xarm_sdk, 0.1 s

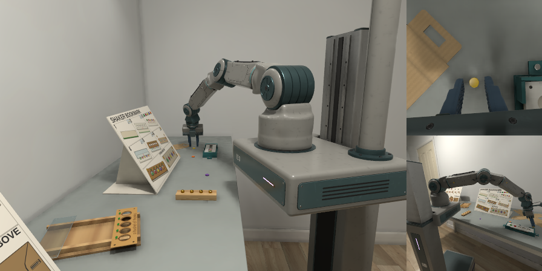R 189 -748 27, -9 -35 -93, -97 24 0, 30. Base. Camera 425 633 362, -20 -96 -20, -98 21 -3
arm.set_servo_cartesian([189.3, -748.4, 27.3, 180.0, -21.4, -104.0])
arm.set_gripper_position(231)
base.move(0.0, 0.0, 0.0)

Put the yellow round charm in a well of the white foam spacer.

arm.set_servo_cartesian([188.8, -752.3, 17.4, 180.1, -21.5, -104.1])
